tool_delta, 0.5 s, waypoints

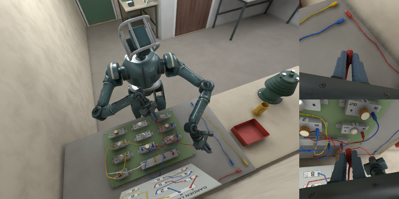R -25 797 417, 45 78 -43, 71 -2 70, 12. L 297 897 240, 57 69 -43, -51 -11 -85, 12. Base. Camera 1005, -7 80 59, 100 9 0

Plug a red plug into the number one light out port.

R565435541547506561488 L557521390485465451488 B500500500
